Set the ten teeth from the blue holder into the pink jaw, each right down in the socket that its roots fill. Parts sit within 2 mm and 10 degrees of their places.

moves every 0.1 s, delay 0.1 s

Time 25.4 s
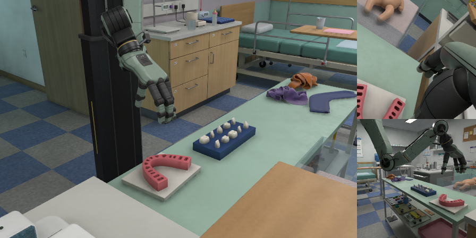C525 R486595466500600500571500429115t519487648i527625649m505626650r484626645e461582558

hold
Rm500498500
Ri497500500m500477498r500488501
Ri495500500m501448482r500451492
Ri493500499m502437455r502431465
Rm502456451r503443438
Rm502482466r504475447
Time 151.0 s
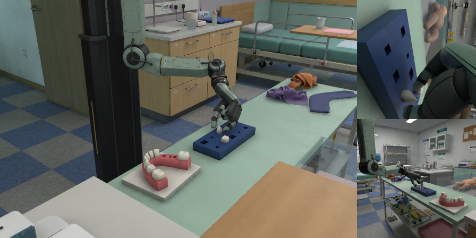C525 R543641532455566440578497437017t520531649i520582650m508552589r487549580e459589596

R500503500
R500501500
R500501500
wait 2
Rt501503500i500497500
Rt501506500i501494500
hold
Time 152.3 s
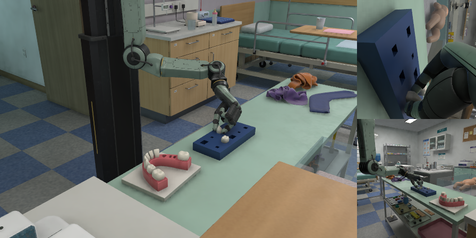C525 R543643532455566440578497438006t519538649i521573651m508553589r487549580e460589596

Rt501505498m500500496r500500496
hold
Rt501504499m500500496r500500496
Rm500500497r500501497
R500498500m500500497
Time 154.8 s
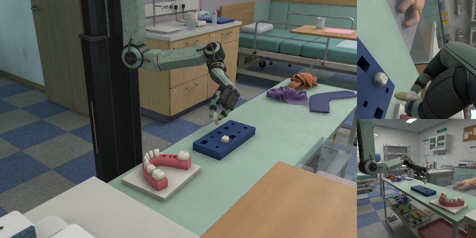C525 R537622516458577452565488425005t519538649i521572650m508553583r487550574e459589597

R473497461500515492500t501506499i501495499r500500498
R471497462500516494500m500500498
R470498466500516499500
R469498470500517502500
R471498474501517505500
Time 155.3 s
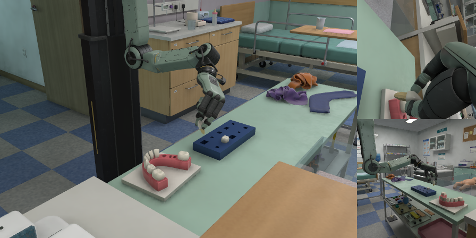C525 R521621496457583465539483410005t519539649i522573650m508553581r487550572e463589595

R473499478502516507500
R474499482502515509500
R475500485503514510500
R477501487503514511500
R478502488503513511500
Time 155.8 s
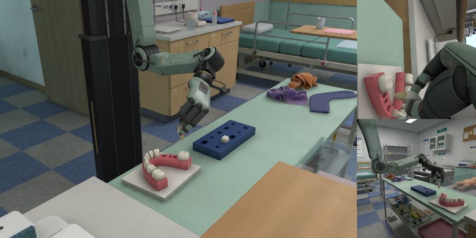C525 R504620485439578485512490401005t519539649i522573650m508553580r487550572e473588585

R480504490503511510500
R484507492503510508500
R488510494502507505500
R493511496500504503500
R497506499t500504499
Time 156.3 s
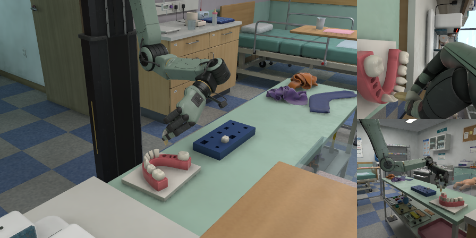C525 R494623481427568502494496400005t519539649i522573650m508553580r487550572e479585575

R499502500500500501500i500496499
Rm500500501
Rt501504499r500500501
hold
R501504501499499499500
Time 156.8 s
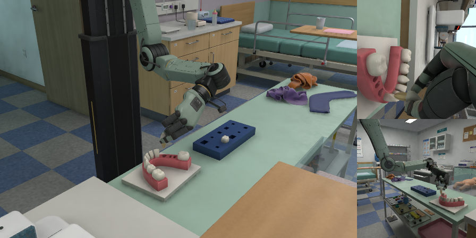C525 R493625481425566503492496400005t519539649i521573650m508553581r487550572e480585575

R501508501499498499500
R500511501
R500512500499499500500
R500511500
R500510500
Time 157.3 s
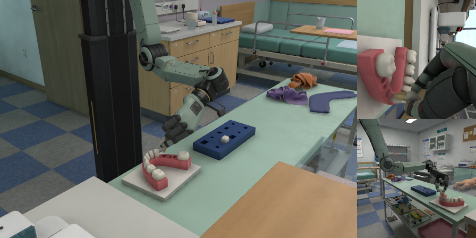C525 R493630481425567501494494400005t519539649i521573650m508553581r487550573e479586576

R500510500
R500509500
R500509500
R500509500
R500508500
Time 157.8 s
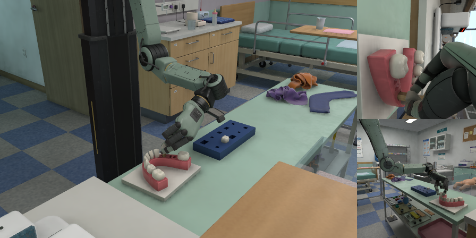C525 R493635481425567501494494400005t519539649i521573650m508553581r487550573e479586576

R500506500
R500504500
R500502500
hold
hold
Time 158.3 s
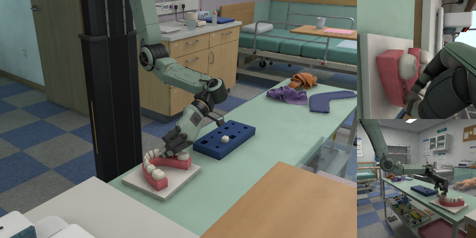C525 R493638481425567501494494400005t519539649i521573650m508553581r487550573e479585576

R500501500t500502499i500498499
Rt501500500i500499500
Rt500499500i500501500
hold
Rt500499500i500501500
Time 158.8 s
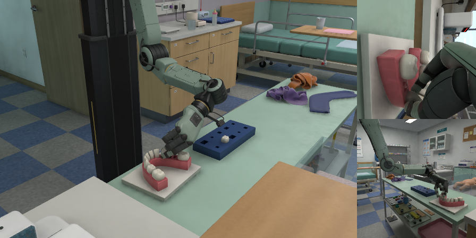C525 R493639481426567500494494400007t519538649i521574651m508553581r487550573e479585576

Rt500499500i500502500
Rt500495500i499505500
Rt500492500i499508500m500500503r500499503
Rt500493500i499508500m500501504r500499505
R500499500m499501504r500499505
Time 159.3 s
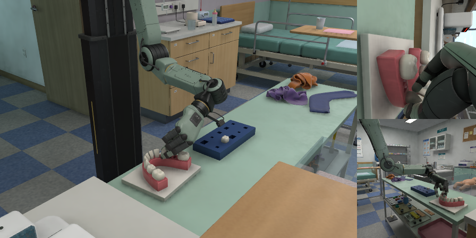C525 R493639481426567500494494400014t519533649i520579650m508553582r487549574e479585576

R500495500r500500504
R500489500m500500502
R501482501501499499500m500500502
R504475503501498498500
R509474507500496496500m500499502
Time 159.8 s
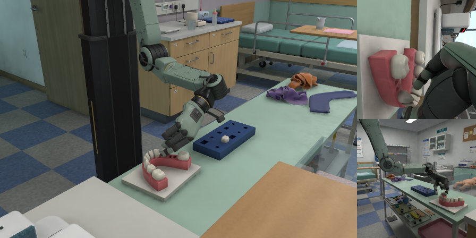C525 R493634481426567500495494400021t519529649i520584651m508554587r487549579e479586576

R515480511500492492500
R519486514500489489500
R519492515500488488500m500500501
R519496515500488488500
R521498515500487488500
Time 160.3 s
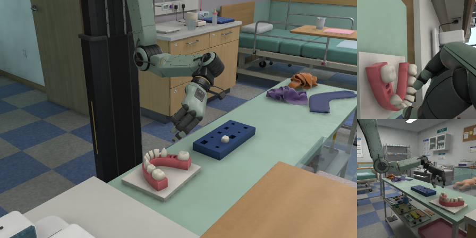C525 R502624486439578489510494401021t519529649i520584651m508553589r487549580e472588585

R522499516499486489500
R523500517500486490500
R525501519501485491500
R528502519501484493500
R530503520502484496500
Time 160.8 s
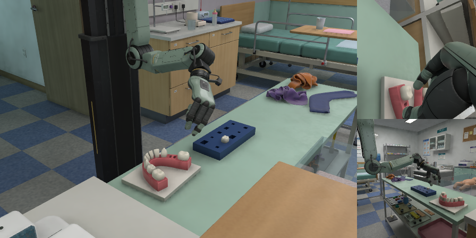C525 R516624495461588475535489407021t519529649i520584651m508553590r487549580e463589595

R533503521504483499500
R534503521504483501500
R534503520504484503500
R532505520504485504500
R529507518503486504500
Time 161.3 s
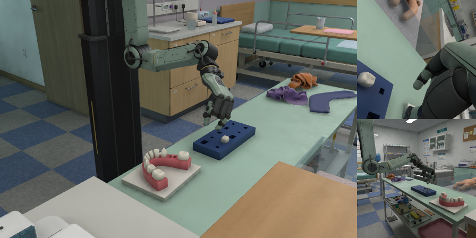C525 R534625506470590469562494422021t519529649i520584651m508553590r487549580e462589596

R524509514502488503500
R515511509502492501500
R508511505501496500500
R503506502
hold
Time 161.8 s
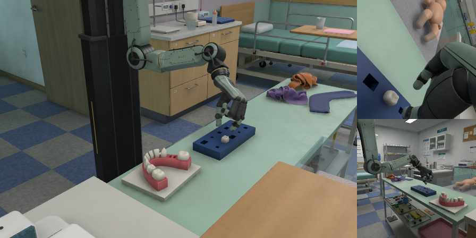C525 R546630512471590466576500435021t519529649i520584651m508553590r487549580e465589594

hold
R500505500
R500511500500499500500
R500516500
R500517500
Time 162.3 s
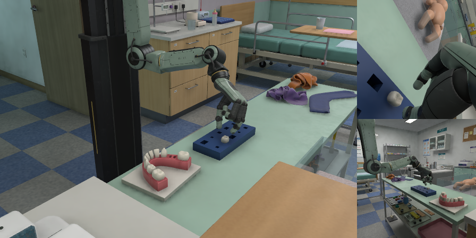C525 R546632513471590466576500435021t519529649i520584651m508553590r487549580e464589594

R500516501
R499513501
R500510500
R500506500
R500503500
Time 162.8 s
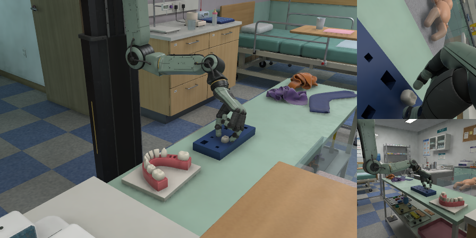C525 R546641513472590466576500435021t519529649i520584651m508553590r487549580e464589595

hold
hold
R500500500
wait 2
R500501500t500504500i500494500
Rt500505500i500493500
Rt500505500i500493500
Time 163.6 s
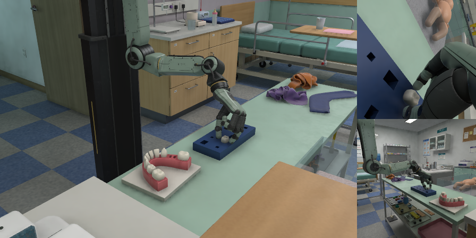C525 R546642513472590466576500435017t519531649i520581651m508553590r487549580e464589595

Rt500505500i501493500
Rt500504500i501493500
Rt500504500i501493500
Rt501503499i501495498
Rt501507498i501492497m500500497r500500498
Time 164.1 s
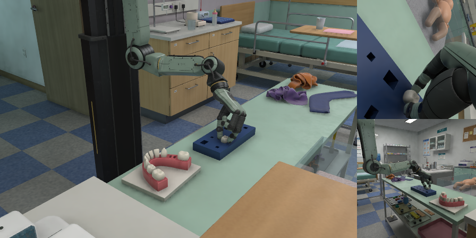C525 R546642513472590466576500435009t519535649i521574651m508553590r487549580e464589595

Rt501511497i502489496m500499496r500500496
R500499500
R500497500t501511497i502489497m500500496r500500497
R500494500m500500496r500500497
R500490500m500500496r500500497
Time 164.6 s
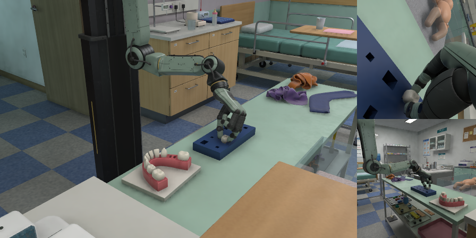C525 R546641513472590466576500435008t520536649i522573650m508552584r487549575e464589595

R500487500m500500496r500500497
R500483500m500500496r500501497
R500481500
R500482500m500501497r500501497
R500485500
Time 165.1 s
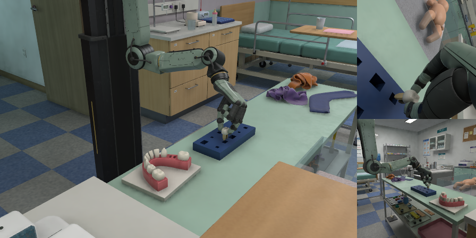C525 R546632513472590466576499436008t520536649i522573650m508552579r487550570e464589595

R500490500
R500494500m500501499r499502499
hold
hold
hold
R497492497500502499500
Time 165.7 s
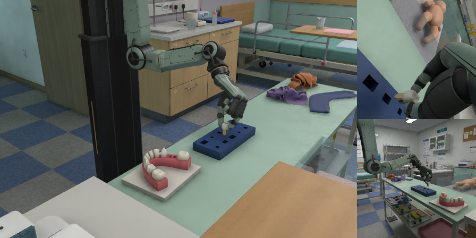C525 R546628513472590466576500435009t520536649i522573650m508554576r486552568e465589594

R493485494501505497500
R487485491501508495500
R482488487500511493500
R478492484499513491500
R476494483498514490500
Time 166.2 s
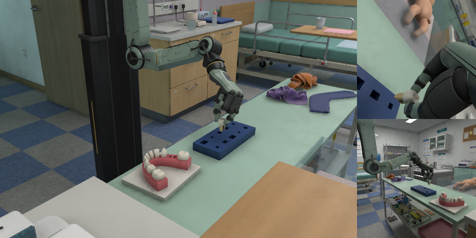C525 R540622509475592470568495427009t520536649i522573650m508554576r486552568e463589595

R475496483498515490500
R475498482498516491500
R475498481499517493500
R474498481499518495500
R475498481500518498500
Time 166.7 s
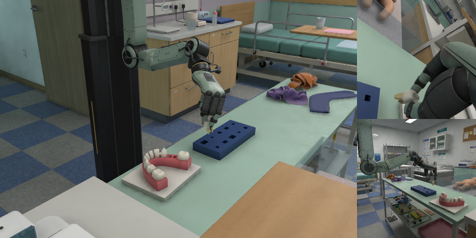C525 R528621500484595473545483412009t520536648i522573650m508554576r486552568e460589598

R476499481502518501500
R478498481504518504500
R479498482505517505500t502511498i501489497
R480498482506516507500
R481498483506516508500
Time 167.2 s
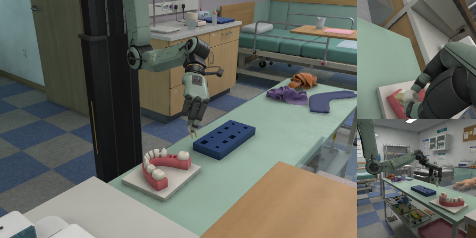C525 R513620489476596486509487401009t520536649i521573650m508554576r486552568e466589591

R483499483506515508500
R483501484507515509500
R484503486507513509500
R487506487505511507500
R491510491503508505500
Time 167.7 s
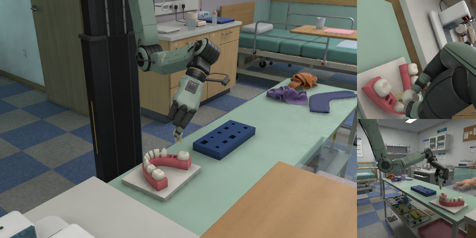C525 R502620482461592507481499402009t520536649i521573651m508554576r486552568e477586576

R494511495501505503500
R497507498
hold
R500500500500500500500
hold
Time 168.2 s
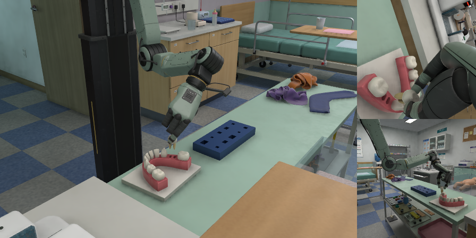C525 R499624479457590513473501404008t520536649i521573651m508554576r486552568e479585571

hold
R500503499501500500500
R500507499502500499500
R500511500502499498500
R500513500
R500512500
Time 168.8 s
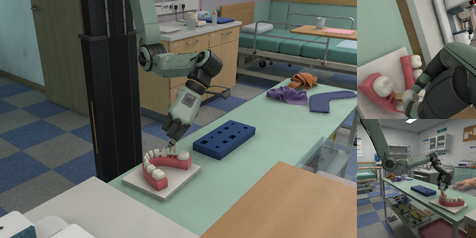C525 R499628479459590515473504404008t520536649i521573651m508554576r486552568e479584571

R500509500
R500509500500500500500
R500509500
R500509500
R500509501
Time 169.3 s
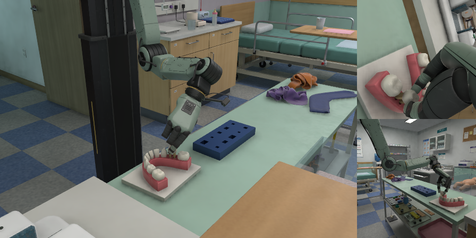C525 R499633479459590515473504404008t520536649i521573651m508554576r486552568e479585571

R500508500
R500506500
R500504500
R501503500
hold
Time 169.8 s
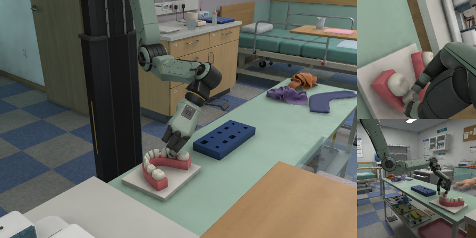C525 R499637479459590515473504404008t520536649i521573651m508554576r486552568e478585571

hold
hold
Rt500506499i501495499
R500501500t500501500i500499500
Rt500499500i500501500
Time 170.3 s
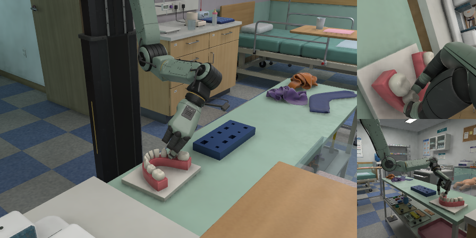C525 R499637479459590515473504404009t520536649i521573651m508554576r486552568e478585571

hold
Rt500499500i500501500
hold
Rt500495499i499505499m500500501r500500501
Rt501491499i499509499m500501504r500498505
Rt500494499m500498508r501497508
Rt500499500i500504500m500496507r501497508
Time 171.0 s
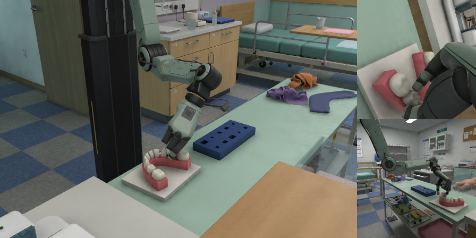C525 R499638479459590515473504404021t520528648i520581650m508555579r486550571e478585571

R500499500t499500500i499502500m500499507r500499506
R500498500t499497500i499504500m500501505
R500494500t500495500i500506500r500500502
R500487500i500504500m499500502
R499477501
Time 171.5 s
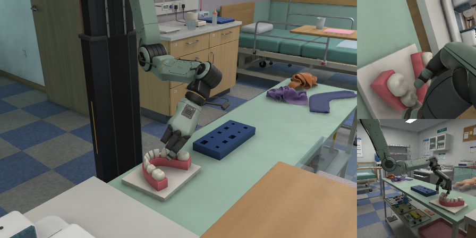C525 R499636479459590515473504404028t519524648i520589650m508553588r487549579e478585571

R499467503m500500501
R497460508
R495458517
R492462524
R490472527
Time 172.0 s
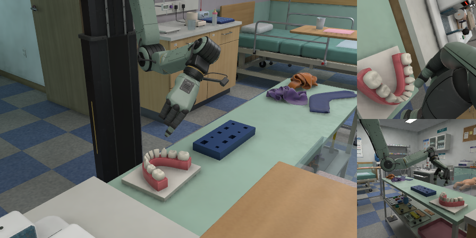C525 R498618483459590514474503404029t520523648i520590650m508553589r487548579e478585573

R491481526
R493488522
R495493515
hold
hold
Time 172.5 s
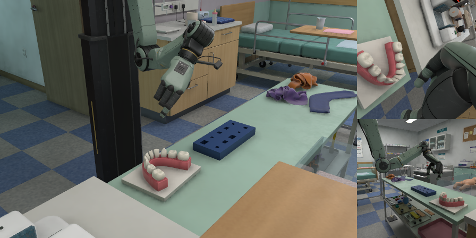C525 R494607495459590514474503404029t520523648i520590650m508553589r487548579e474587580

R500501500
hold
hold
hold
hold
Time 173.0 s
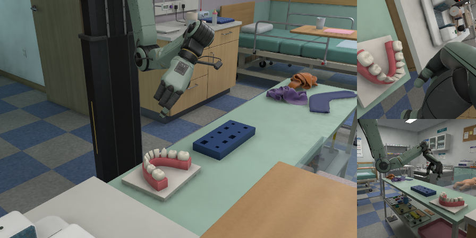C525 R494608496459590515473504404029t520523648i520590650m508553589r487548579e474587580

hold
hold
hold
hold
